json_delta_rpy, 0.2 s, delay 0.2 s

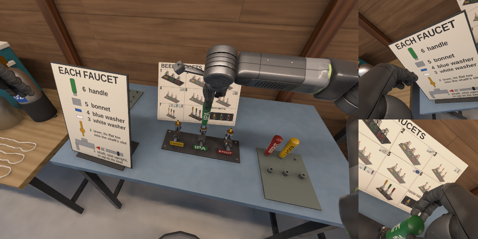R 480 -185 261, 0 0 -100, 91 -42 0, 25, tips 15 27 124, 24 68 125, 6 66 125, -10 43 56, -22 41 51. L 341 270 423, 0 0 -100, -100 0 0, 96, tips 15 12 123, 21 -106 124, 4 -106 125, -13 -107 122, -28 -104 102. Base. Head -9 45. Camera 71 -13 620, 69 -11 -71, -16 -99 0

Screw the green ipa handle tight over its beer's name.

{"right": {"position": {"x": 0.2, "y": 0.6, "z": 0.1}, "rotation": {"roll": 0.1, "pitch": 0.6, "yaw": 21.9}, "grip": 0.28, "thumb": {"thumb_x": 0.0, "thumb_y": -4.1, "thumb_z": 0.0}, "index": {"index_x": 0.0, "index_y": 3.2, "index_z": 0.1}, "middle": {"middle_x": -0.1, "middle_y": 2.1, "middle_z": 0.1}}, "left": {"position": {"x": 0.3, "y": 0.4, "z": -0.2}}}
